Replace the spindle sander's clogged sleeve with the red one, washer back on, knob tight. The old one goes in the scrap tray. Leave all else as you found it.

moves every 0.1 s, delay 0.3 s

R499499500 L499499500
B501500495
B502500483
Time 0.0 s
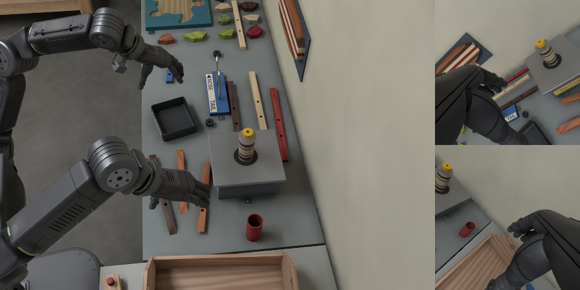C553 R478693365500600500596500526080t513490603i518589604m503590605r489590602l476588586e400687326 L462703454500600500404500474081t513510603i518411604m503410605r489410602l476412586e371689463

B505501467
L499500499 B507502451
R499500499 B509502439
B510501431
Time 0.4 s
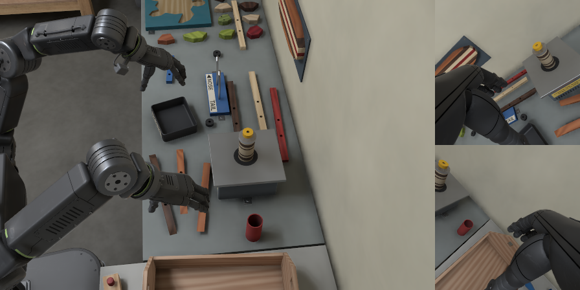C553 R478693359500600500598500522080t513490603i518589604m503590605r489590602l476588586e398687324 L465702449500600500402500478081t513510603i518411604m503410605r489410602l476412586e376689461

B511501428
B511501429
B510502434
B508501445
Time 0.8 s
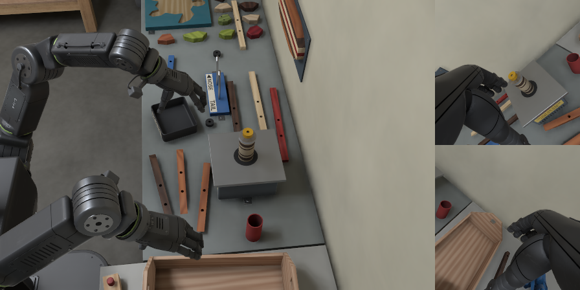C553 R474693335500600500600500503080t513490603i518589604m503590605r489590602l476588586e389687315 L479703425500600500400500497081t513510603i518411604m503410605r489410602l476412586e393689454

B506501459
B503500475
hold
hold
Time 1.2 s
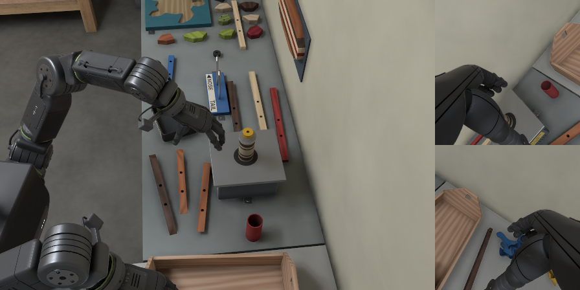C553 R468693314500600500599500487080t513490603i518589604m503590605r489590602l476588586e380687309 L487703403500600500401500513081t513510603i518411604m503410605r489410602l476412586e407689446

hold
hold
hold
hold
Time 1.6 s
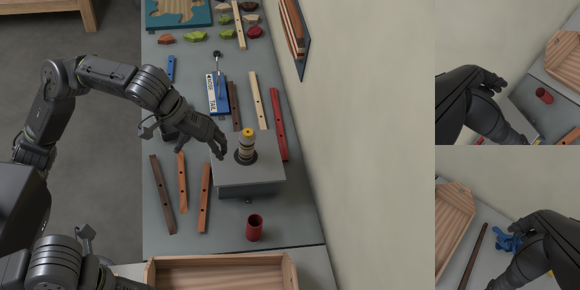C553 R466693312500600500599500485080t513490603i518589604m503590605r489590602l476588586e379687308 L487702401500600500401500514081t513510603i518411604m503410605r489410602l476412586e408689445

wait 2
R499498501 L499498501
R499495500e502496500 L499495501e501496499
R499490500e502490500 L499490500e501491499
R499484500e501484500 L499484500e501484500
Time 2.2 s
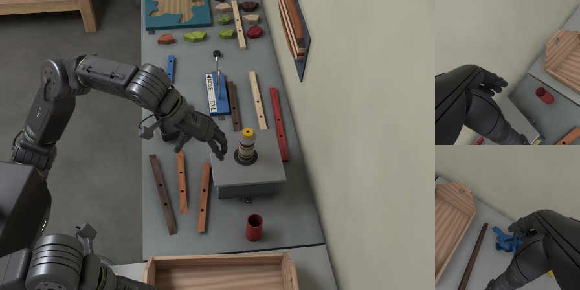C553 R466693312500600500599500485080t513490603i518589604m503590605r489590602l476588586e379687308 L487702401500600500401500514081t513510603i518411604m503410605r489410602l476412586e408689445

R498479501e501479500 L498479500e501480500
R498474501e502476501 L499475501e502477499
R499470501e504475502 L499471501e502475497
R499467500e505473505 L499468501e503475496
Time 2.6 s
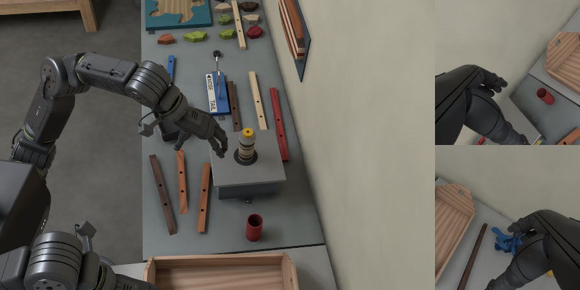C553 R467689312500600500599500485080t513490603i518589604m503590605r489590602l476588586e379683308 L487699401500600500401500514081t513510603i518411604m503410605r489410602l476412586e408685445

R499468500e504473505 L499468500e503474496
R499471501e502473503 L499470500e502474498
R499473501e502473501 L498473500e501474499
R499474501e502474500 L498473500e501474500
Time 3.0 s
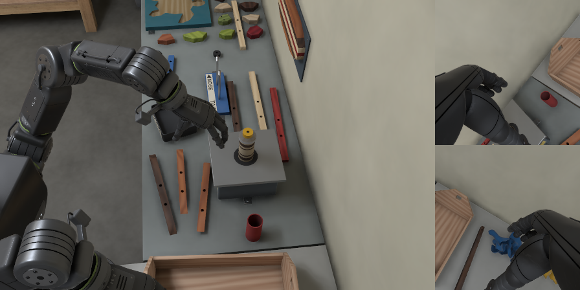C553 R467679312500600500599500485080t513490603i518589604m503590605r489590602l476588586e380673309 L487689401500600500401500515081t513510603i518411604m503410605r489410602l476412586e408676444

R499473500e502474500 L499473501e501474499
R498472500e501474500 L499472501e502474499
R498473500e501473500 L499473501e501474499
R498472501e501474500 L498472500e502474499
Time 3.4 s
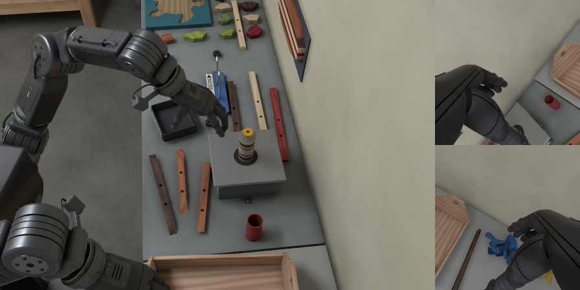C553 R467670313500600500599500485080t513490603i518589604m503590605r489590602l476588586e380664309 L487679400500600500401500515081t513510603i518411604m503410605r489410602l476412586e408667444

R499473501e502474500 L499473500e501474500
R499472501e502473501 L499472500e502474499
R499473500e502474500 L499474501e501473500
R499472500e502474501 L499473501e501474499
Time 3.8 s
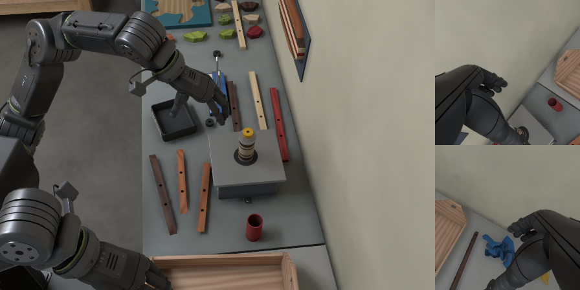C553 R466661312500600500599500485080t513490603i518589604m503590605r489590602l476588586e380655309 L487670401500600500401500515081t513510603i518411604m503410605r489410602l476412586e409657444

R498473500e502474500 L498473501e501474500
R498472501e502474501 L498472500e502474499
R498474501e502474499 L498473500e501474499
R499473501e502474500 L499473501e501474499
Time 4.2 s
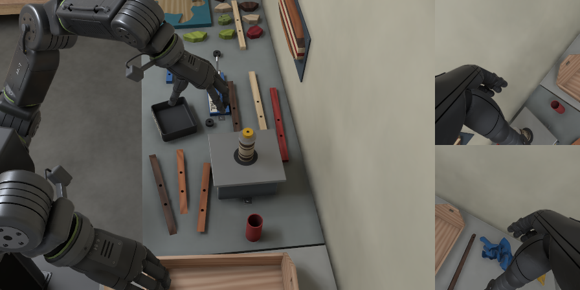C553 R467651312500600500599500485080t513490603i518589604m503590605r489590602l476588586e380646309 L487661401500600500401500514081t513510603i518411604m503410605r489410602l476412586e409648444

R499473500e502474500 L499473501e501474499
R499472500e502474501 L499473501e501474499
R499473501e502474500 L499474500e501474499
R498473501e502474501 L498473500e502474499
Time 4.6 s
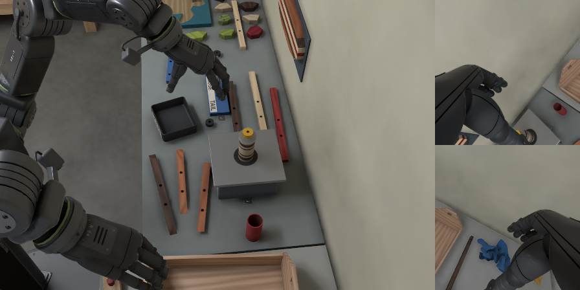C553 R467642312500600500599500485080t513490603i518589604m503590605r489590602l476588586e380637309 L487652401500600500401500514081t513510603i518411604m503410605r489410602l476412586e408639444

R498473501e502474501 L498473500e502474499
R498472500e502474501 L498472501e502474499
R499473500e502474500 L499473501e502474499
R499473500e502474500 L499473501e502474499
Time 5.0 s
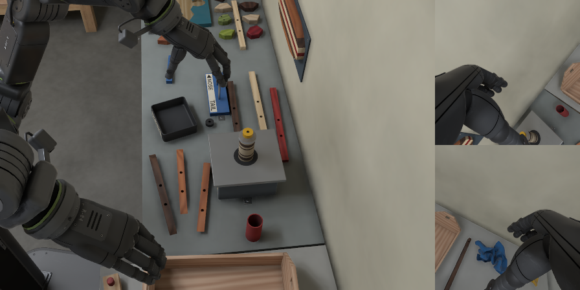C553 R467633312500600500599500485080t513490603i518589604m503590605r489590602l476588586e380628309 L487643400500600500401500514081t513510603i518411604m503410605r489410602l476412586e408630444

R499474501e502475498 L499474501e501474500
R498477501e500475496 L498477501e500474502
R498481501e499477495 L498481501e500476503
R498487501e499483497 L498487500e500483502
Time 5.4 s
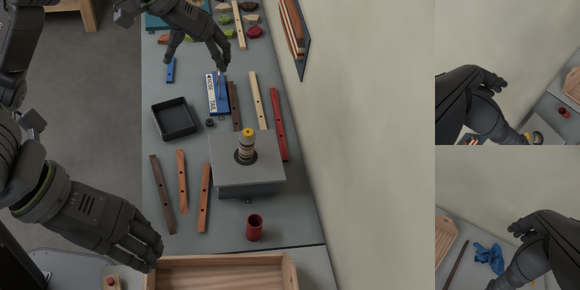C553 R467624312500600500599500485080t513490603i518589604m503590605r489590602l476588586e380619309 L487634401500600500401500514081t513510603i518411604m503410605r489410602l476412586e409621444

R498492500e501491499 L499492500e501491500
hold
R499498500
hold
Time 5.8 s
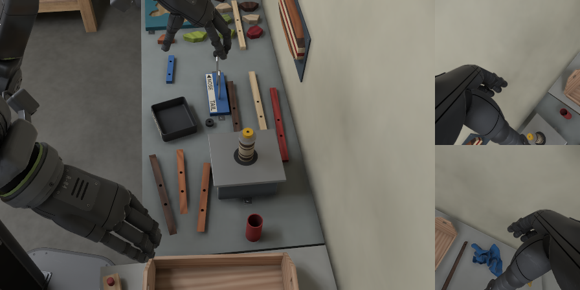C553 R467618313500600500599500485080t513490603i518589604m503590605r489590602l476588586e379612308 L487628401500600500401500514081t513510603i518411604m503410605r489410602l476412586e408614445

hold
hold
L501507506500502500500t500497501i500504501m500504500r500504500l500503502
R498499501 L506517511500503500500t500491501i500509501m500509500r500510500l500507504e510509519
